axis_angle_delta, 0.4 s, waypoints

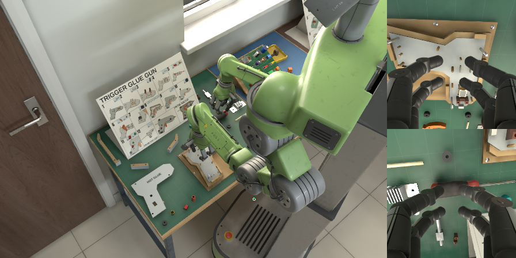R 420 -151 821, 1 7 -100, 32 95 7, 20, tips 18 -18 147, 18 18 147, -18 18 146, -18 -18 146. L 357 87 819, -1 -5 -100, 97 -25 0, 30, tips 18 26 147, 18 -20 147, -18 -20 147, -18 21 147. Base. Camera -67 696 2009, 35 -46 -81, -80 -60 0

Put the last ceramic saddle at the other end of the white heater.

right position: 5.6 -3.8 -0.9; rotation: 0.07 -0.40 -0.91 1.6; thumb: 0.0 0.0 0.0; index: 0.0 0.0 0.0; middle: 0.0 0.0 0.0; ring: 0.0 0.0 0.0
left position: 0.0 0.0 0.0; rotation: 0.62 0.78 -0.10 0.1; gripper: 2.3; thumb: 0.0 -0.5 0.0; index: 0.0 0.3 -0.1; middle: 0.0 0.3 -0.1; ring: 0.0 -0.3 -0.1
base: 0.0 0.0 0.0
